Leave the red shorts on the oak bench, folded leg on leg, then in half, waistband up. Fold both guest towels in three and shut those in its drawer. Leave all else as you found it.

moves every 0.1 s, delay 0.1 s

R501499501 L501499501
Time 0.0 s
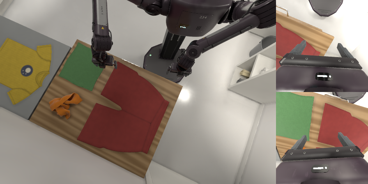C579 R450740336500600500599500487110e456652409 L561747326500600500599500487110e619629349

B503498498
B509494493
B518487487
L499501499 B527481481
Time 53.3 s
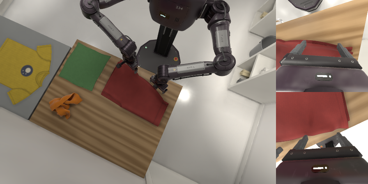C579 R486777349500600499438501578101e437682397 L534777312500600500569500428102e602681318

R507483497500515500495e507482494 L505483503500515500496e503487502
R507484498500514500500e507482495 L506484503500515500500
R508484498500514500495e507484495 L506484503500515500495
R508484497500515500500e508487495 L505484503500515500500e502485503
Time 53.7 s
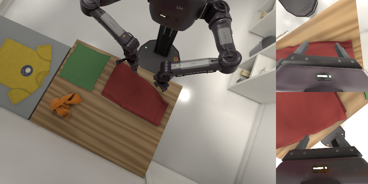C579 R489770348500600500457500590092e440673396 L536769313500600500550500414092e605674319

R508484496500515500495e508487495 L505484503500515500494e500480505
R509485496500514500500e508489494 L506486502500515500500e501483505
R509486496500514500494e508490494 L506486502500516500494
R510487495500514500500e509491493 L506486502500515500500
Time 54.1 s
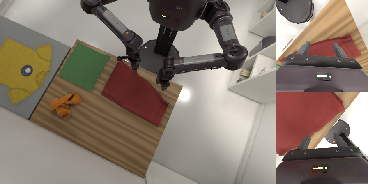C579 R492763346500600500479500598082e443667394 L538763314500600500529500404081e607666321

R510488494500514500494e510490493 L506487501500515500494
R510488493500514500500e510492492 L506489501500515500500
R511489493500514500493e509495492 L506489500500515500493
R511490492500514499500e511492492 L507490500500515500500
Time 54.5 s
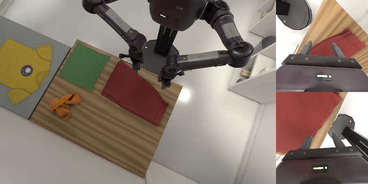C579 R497757342500600500503500600064e448663390 L541757314499600500502500400063e611661323

R511491492500513499493e514489492 L507491500500515500493
R512492491500513500500e513493491 L507492500500515500500
R512493490500514500493 L507492500500515500493
R512494489500514500500 L507494499500515500500
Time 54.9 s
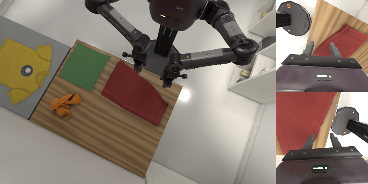C579 R502753338500600500524500597050e453659387 L544753314499600500479500402049e614659325

R512495489500513500494e514497489 L506495498499515499494
R511497490500512500500e515495490 L506497499499513499500
R510497491500510500497e512500490 L506497500500511500497
R508498493499507500500e509503492 L504498500500509500500
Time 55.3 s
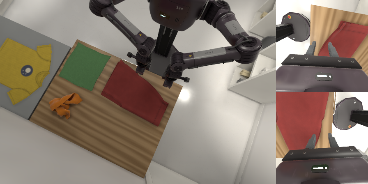C579 R507752333500600500541500591043e457658384 L546752313500600500460500408043e615657326

R505499495499505500500 L503499500500506500500
R502499498500503500500 L501499501500503500500
L500499501
hold
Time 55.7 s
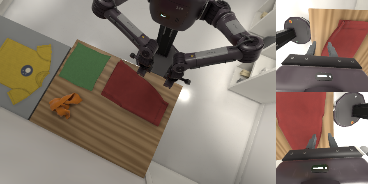C579 R509751330500600500548500587040e460659381 L548751312500600500452500413040e617657326

hold
hold
R499500501
L499500501
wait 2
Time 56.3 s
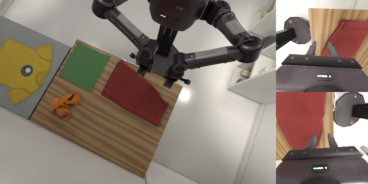C579 R509751330500600500548500588040e460659381 L547751312500600500452500413040e616657326

hold
B500501499
B500504497
B499508494
B499512490
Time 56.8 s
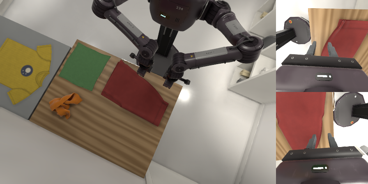C579 R509751330500600500549500587040e460659381 L547751312500600500451500413040e616657326

B499516486
R501499501 B498519483
B498523480
B498527477
